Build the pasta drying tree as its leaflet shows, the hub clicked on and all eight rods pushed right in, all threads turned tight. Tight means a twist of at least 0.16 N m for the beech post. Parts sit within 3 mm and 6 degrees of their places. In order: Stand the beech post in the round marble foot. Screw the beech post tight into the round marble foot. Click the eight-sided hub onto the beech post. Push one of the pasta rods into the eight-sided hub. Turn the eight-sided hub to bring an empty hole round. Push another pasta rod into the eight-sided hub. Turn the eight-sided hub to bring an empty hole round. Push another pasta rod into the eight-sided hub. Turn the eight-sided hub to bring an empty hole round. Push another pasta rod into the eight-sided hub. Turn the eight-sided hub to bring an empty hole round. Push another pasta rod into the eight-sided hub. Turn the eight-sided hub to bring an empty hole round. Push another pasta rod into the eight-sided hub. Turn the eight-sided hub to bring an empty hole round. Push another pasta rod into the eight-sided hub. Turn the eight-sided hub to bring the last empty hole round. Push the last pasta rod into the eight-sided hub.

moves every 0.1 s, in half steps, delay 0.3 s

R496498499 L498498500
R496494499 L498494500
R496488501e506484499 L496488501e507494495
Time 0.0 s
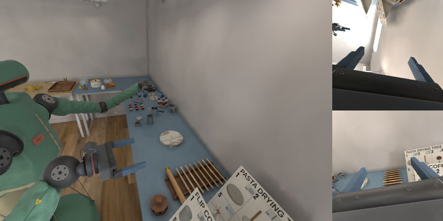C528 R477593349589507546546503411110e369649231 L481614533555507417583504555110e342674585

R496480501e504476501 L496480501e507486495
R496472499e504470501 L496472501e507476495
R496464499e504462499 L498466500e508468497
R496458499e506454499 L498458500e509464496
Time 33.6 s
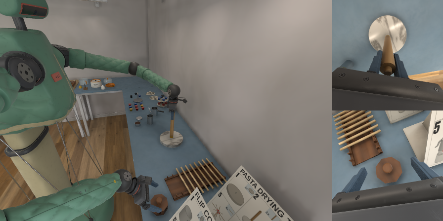C528 R493676358570571511516500401110e385572269 L515646491500600500473500404028e429575584

L500498500502608500500
L500498500502612500500e515482483
L500498500502610500500
L500498500502610500500
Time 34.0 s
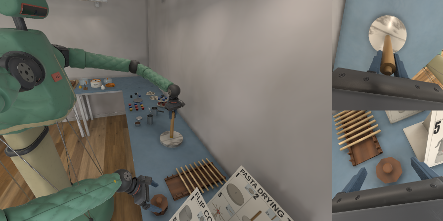C528 R493676359570571511516500401110e385572269 L515646491500600500411500455028e430571584

L498498500502608500500e513488483
L498498500502608500500
L498498500502610500500
L498498500502610500500e511490484
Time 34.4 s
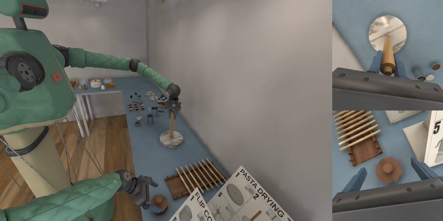C528 R493676358570571511516500401110e385572269 L515646491500600500406500535028e431568584

L498498500500610500500
L498498500500610500500e511492484
L498498500500610500500
L498498500500608500500e510492486
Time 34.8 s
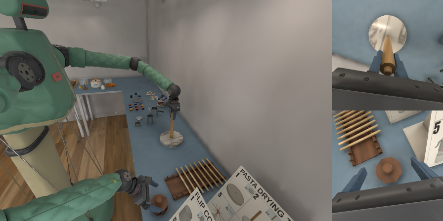C528 R493676358570571511516500401110e385572268 L515646491500600500463500593028e431564584

L498498500500602500513
L498498500500564500500
L498498502500524500500
hold
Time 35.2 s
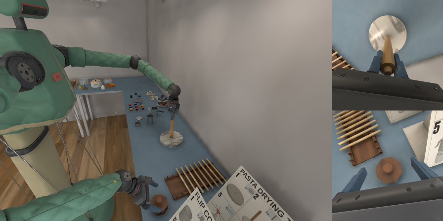C528 R493676358570571511516500401110e385572268 L515646491500600500542500591028e432561583

L496498501500492500500
L494496501500454498500
L496496503500412498500e504512489
L496496503500396500500
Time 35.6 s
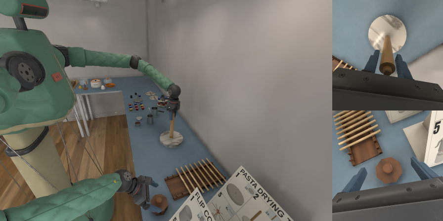C528 R493676358570571511516500401110e385572268 L515646491500600500558500581041e432561583

L498498500500394500500e507514484
L498500500500392500500
L498496502500392500500
L496496503500390500500e504518487
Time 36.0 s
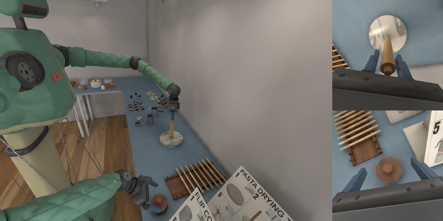C528 R493676358570571511516500401110e385571268 L515646491500600500498500600041e432562584

L496496503500392500500
L496496501500392500500
L496500501500392500500e504518487
L498498500502390498500
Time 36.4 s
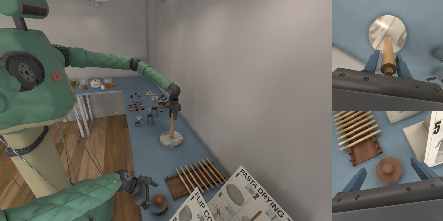C528 R493676358570571511516500401110e385572268 L515646491500600500425500566041e431565584

L498496502502392498500
L496496501500392500500e504518487
L496498503498392500500
L498496502500394500500
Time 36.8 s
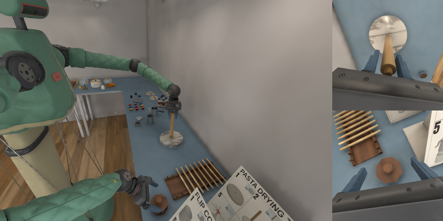C528 R493676358570571511516500401110e385572268 L515646491500600501401500489041e431568584

L496498503500394500500e503522485
L498496500500390498500
L498498500500392498500
L496498501500390500500e503524483
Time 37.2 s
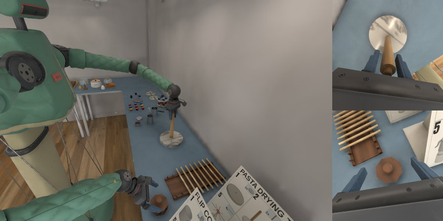C528 R493676358570571511516500401110e385572268 L515646491500600501441500419041e430572584

L496496503500394500500
L496498503500392500500e501522486
L496500501500390498500
L498496500500390498500
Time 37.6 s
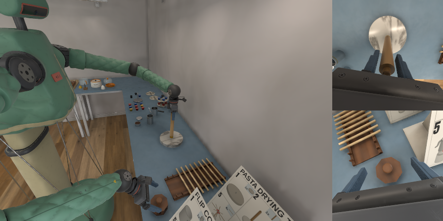C528 R493676358570571511516500401110e385572268 L515646491500600501519501402041e429576583

L498496500500394500500e501524484
L498498502500392500500
L498496502500392498500e501526484
L496498501500392498500
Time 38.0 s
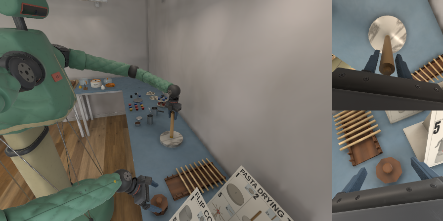C528 R493676358570571511516500401110e385572268 L515646491500600500585500448041e427581583

L496496503500400500500e501526482
L496498501500438500500
hold
hold
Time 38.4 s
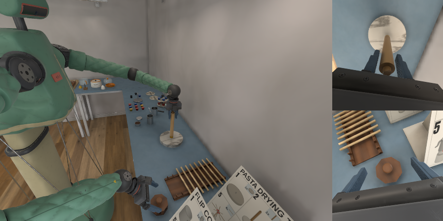C528 R493676358570571511516500401110e385572268 L515646491500600500596500527041e426587582

L498496502500500500500
hold
L496498503500500500496
hold
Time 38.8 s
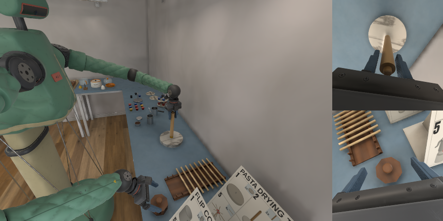C528 R493676358570571511516500401110e385572268 L515646491500600501590500544041e425588581

L494496503498500498460
L496496503
L496496503500500500500
L496496503
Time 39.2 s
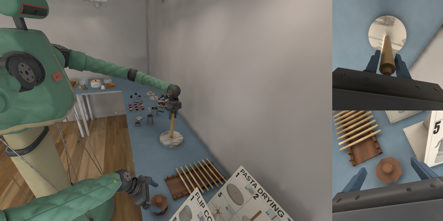C528 R493676358570571511516500401110e385572268 L515646491500600500590500544028e425589581

L496496503500508500500
L496496503500546500500
L496496503500586500500e515478491
L496496503500604500500
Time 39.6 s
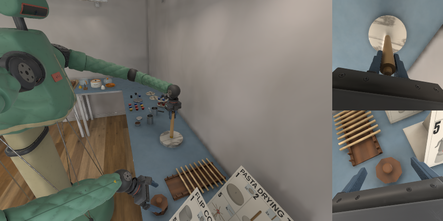C528 R493676358570571511516500401110e385572268 L515646491500600500590500543028e425589582

L496496503500610500500e517474491
L498496502500608500500
L498496502500608500500
L499496504500610500500e513478492
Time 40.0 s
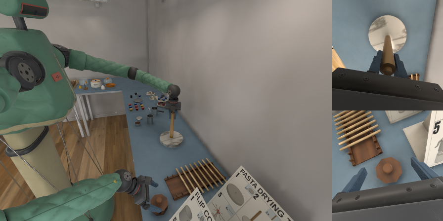C528 R493676358570571511516500401110e385571268 L515646491500600500598500480028e426585583

L498496502500608500500
L498496502500606500500e514476489
L498496502500608500500
L498496502500608500500
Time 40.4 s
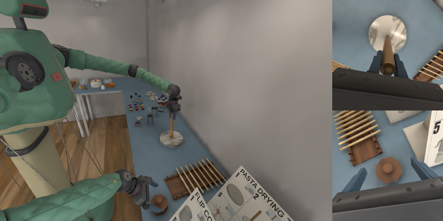C528 R493676358570571511516500401110e385572268 L515646491500600500552500414028e428580583

L498496502500610500500e512484488
L498496502500608500500
L498496502500606500500e512484488
L498496502500608500500
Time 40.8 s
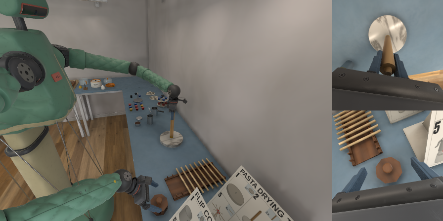C528 R493676358570571511516500401110e385572269 L515646491500600500471500404028e429575584

L498496502500608500500
L498496502500608500500e510486488
L498496500500606500500
L498496500500608500500e512488486
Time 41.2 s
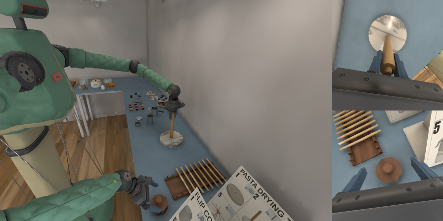C528 R493676358570571511516500401110e385572268 L515646491500600500410500456028e430571584

L496496501500608500500
L496496501500608500500e510492486
L496496503500608500500
L496496503500608500500e512488486
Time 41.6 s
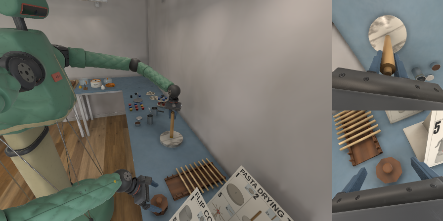C528 R493676358570571511516500401110e385572268 L515646491500600500407500536028e431567584

L496496503500606500500
L496496501500610500500
L496496503500610500500e511494484
L496496503500608500500
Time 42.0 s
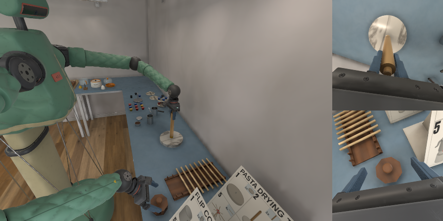C528 R493676358570571511516500401110e385572268 L515646491500600500463500593028e431564584

L496496503500600500513
L496496503500562500500
L496496503500520500500
hold
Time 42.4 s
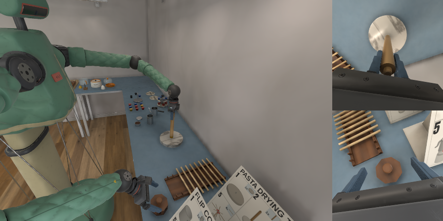C528 R493676358570571511516500401110e385572268 L515646491500600500544500590028e432562584

L498498500500492500500e509502484
L498498500500454500500e509502484
L498496502500412500500
L498496502500394500500
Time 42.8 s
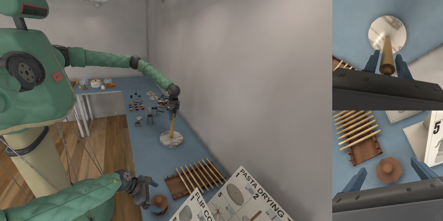C528 R493676358570571511516500401110e385572268 L515646491500600500558500581041e432561584

L496498503500390500500e504520487
L496498501500392500500
L496496501500392500500e506514487
L496498501500392500500
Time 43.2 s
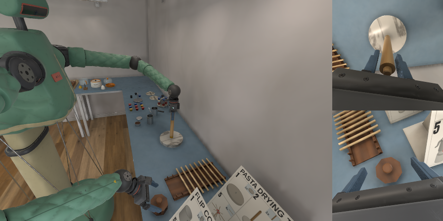C528 R493676358570571511516500401110e385572268 L515646491500600500498500600041e432563584

L498496502500394498500
L498498502500390500500e504520487
L498498502500390500500
L496496501500390500500
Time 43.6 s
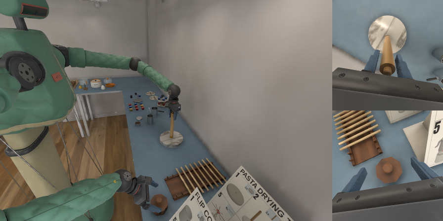C528 R493676358570571511516500401110e385572268 L515646491500600500425500567041e431565584

L496496501500392500500e505518485
L498498500500392500500
L498498500500394500500
L496498501500392500500e502522487
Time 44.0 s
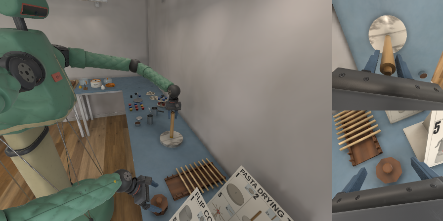C528 R493676358570571511516500401110e385572268 L515646491500600500401500488041e430569584

L496496503500390500500
L496496503500390500500e502520487
L498498502500394500500
L498498500500392500500e501524486
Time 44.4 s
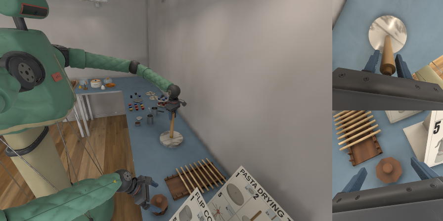C528 R493676358570571511516500401110e385572268 L515646491500600500441500419041e430572584

L496498501500392500500
L496496501500394500500e501522486
L498496500500394498500
L498496502500392498500e501524486
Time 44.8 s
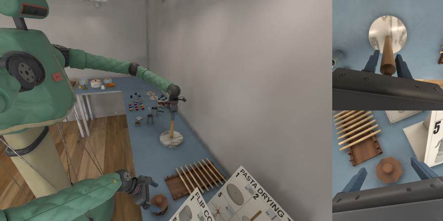C528 R493676358570571511516500401110e385572268 L515646491500600500520500402041e429576584

L496500503500390500500
L498498502500390500500e501524484
L498496500500392500500
L496496501500392500500
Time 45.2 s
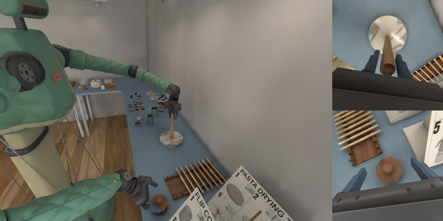C528 R493676358570571511516500401110e385572268 L515646491500600500585500448041e427581583

L496498501500400500500e499530482
L496498503500438498500
hold
L498496502500498500500
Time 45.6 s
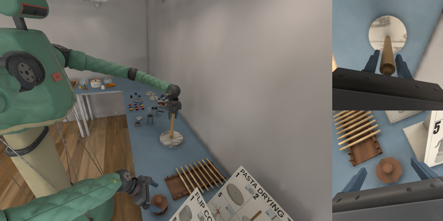C528 R493676358570571511516500401110e385572268 L515646491500600500596500527041e426587582

hold
R498500502 L498496500500500500460
R503514506
R510530508 L496498503500508500500
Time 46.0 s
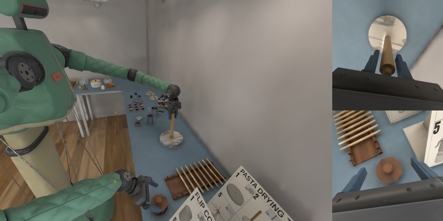C528 R493676358570571511516500401110e385572268 L515646491500600500590500544041e425589582

R510542510 L496498503500546500500
R508544509498500498500 L498498502500586500500e513478494
R503544506 L498498502500606500500
R498540502 L496498503500606500500e515476491
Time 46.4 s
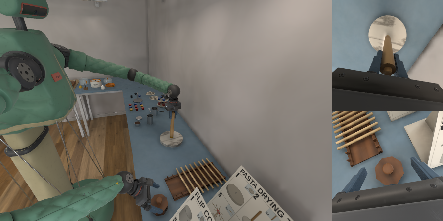C528 R495681360570571511516501401110e386576270 L515646491500600500593500538028e425588582

R498536500 L496498503500608500500
R498532502500500500460 L498498502500610500500e514480489
R496518501500500500460 L498498502500608500500
R496500501500500500460 L496498503500608500500e514478489
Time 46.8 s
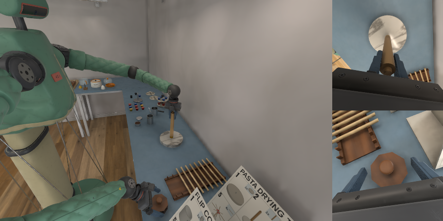C528 R496690360570571511516500401110e386585273 L515646491500600500596500471028e427583583

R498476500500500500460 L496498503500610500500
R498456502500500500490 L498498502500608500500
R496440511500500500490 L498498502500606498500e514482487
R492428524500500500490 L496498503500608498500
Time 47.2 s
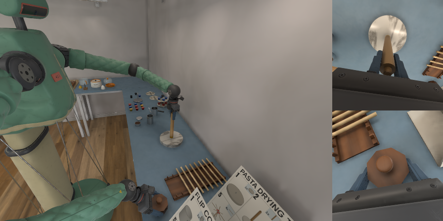C528 R496694360570571511516500401083e386589274 L515646491500600500532500405028e428578584

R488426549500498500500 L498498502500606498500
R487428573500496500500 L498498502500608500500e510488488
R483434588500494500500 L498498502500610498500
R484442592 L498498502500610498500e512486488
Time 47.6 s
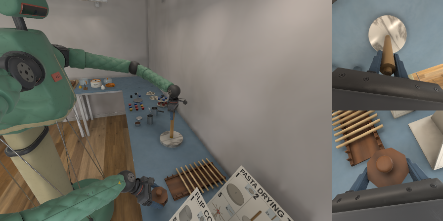C528 R495681364570571511516500401084e387582272 L515646491500600500454500411028e429573584

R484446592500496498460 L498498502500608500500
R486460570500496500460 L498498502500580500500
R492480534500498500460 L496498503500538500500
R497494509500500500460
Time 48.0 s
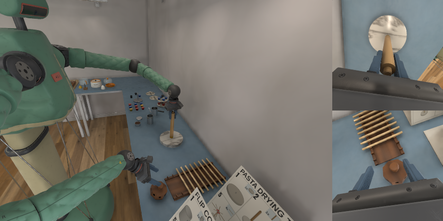C528 R492668383569571513519500402074e391585274 L515646491500600500403500475028e430569584

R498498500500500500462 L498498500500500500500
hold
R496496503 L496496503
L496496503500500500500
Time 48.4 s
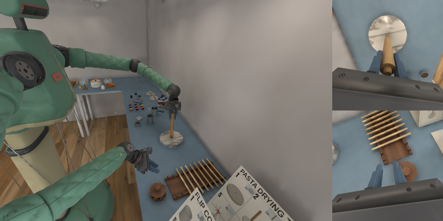C528 R491664390569571514520500402015e393589277 L515646491500600500400500502028e431568584

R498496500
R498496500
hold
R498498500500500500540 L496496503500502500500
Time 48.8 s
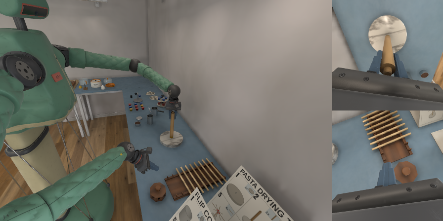C528 R491664390569571514520500402000e393589277 L515646491500600500400500502028e430568584

R499506492500500500540 L496496503500532500500
R500518480500502500540 L496496503500572500500
R503528471500502498540 L496496503500594500500e512490486
R506532466500502498540 L498496500500598500500
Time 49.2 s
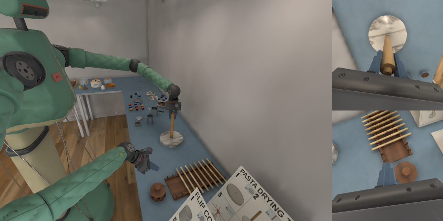C528 R492665389569571514520500402000e393589277 L515646491500600500400500506028e430568584

R504534467500502500540 L496496501500598500500
R505536469500504500540 L496496503500598500500e510494486
R502538475500502500522 L496496503500596500500
R501540482 L496496503500598500500
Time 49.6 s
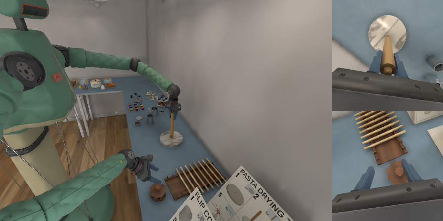C528 R493671383570571513519500402079e392588276 L515646491500600500427500568028e431566584

R501540492 L496496503500598500500e511494484
R498542498500502500500 L496496503500598500500
R496542501 L496496503500596500500
R496542501 L496496503500596500513e511496484
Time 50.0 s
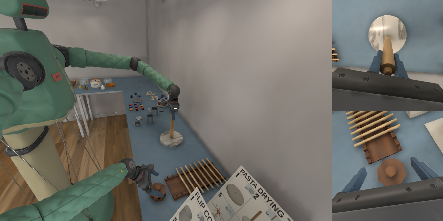C528 R494681378570571512518500402110e390589276 L515646491500600500493500600028e431564584

R498534500 L496496503500562500500
R498532500500500498460
R496520503500500500460 L498496502500470500500
R496506501500500500460 L498498500500422500500e507514484
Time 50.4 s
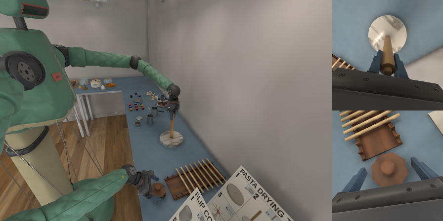C528 R494691377570571512517500401110e389595278 L515646491500600500559500581028e432561584

R498498500500500500460 L498498500500402500500
R498496500500500500460 L496498501500396500500e506516487
R498496500500500500490 L496498503500396500500
R498496500500500500490 L498496502500398500500
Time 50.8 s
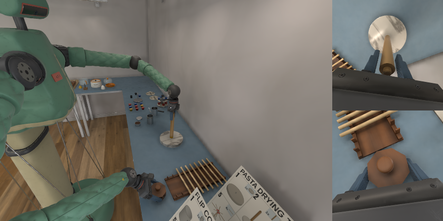C528 R494695377570571512517500401083e389599279 L515646491500600500529500596041e432562584

R498482500500500500490 L498496500500398500500e504518487
R496462503 L496496501500396500500
R495442507 L496496501500398500500e506514487
R493430518 L496498503500398500500
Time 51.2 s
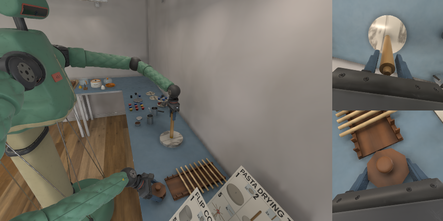C528 R494694377570571512517500401084e389599279 L515646491500600500453500588041e431565584

R491424538500498500500 L498498502500396500500
R487428563500496500500 L496498503500398500500e505518485
R484430580500494498500 L498496500500396500500
R483436584 L498496500500398500500
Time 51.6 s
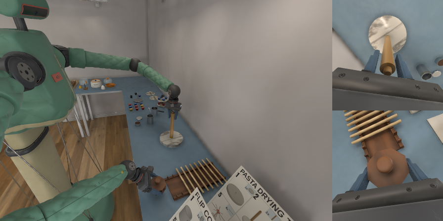C528 R493682380570571512517500402084e390593277 L515646491500600500404500529041e431567584

R483440584500496500500 L496500501500400500500e505518485
R479440589500496500500 L496498501502398500500
R480442591500494500500 L498496500502396500500
R482444591 L496496501500396500500e502522487
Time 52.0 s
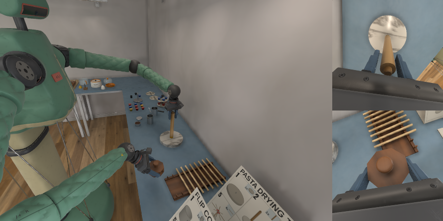C528 R490668397569571514521500402084e394595280 L515646491500600500412500453041e430571584

R482444591500496500500 L496496503500396498500
R479444589500496500500 L496498503500398498500
R479444589500496500500 L498498500500398500500e501524486
R480444591500496500500 L498496500500396500500
